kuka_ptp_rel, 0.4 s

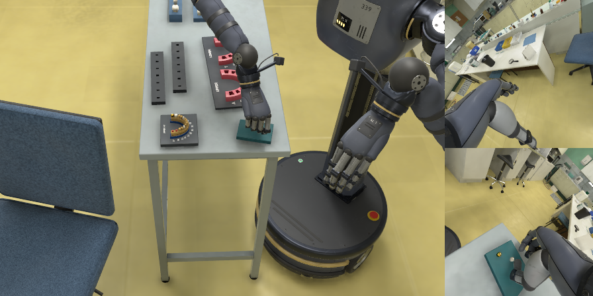R joints 83 48 -119 126 44 -31 31, 373 -80 37, 0 0 -100, 38 92 0, 8, tips 17 30 106, 18 64 107, 6 43 74, -10 40 66, -21 39 60. L joints 60 48 -24 112 56 -108 34, 534 298 334, 0 0 -100, -100 0 0, 96, tips 15 12 123, 21 -106 124, 4 -106 125, -13 -107 122, -28 -104 102. Torso joints 745. Base. Camera 1223 611 1178, -47 -46 -75, -73 69 3

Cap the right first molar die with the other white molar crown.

R: PTP_REL {A1 -0.54, A2 -0.98, A3 -1.37, A4 -2.09, A5 0.66, A6 2.46, A7 -2.75}
R: GRIP(8.0)
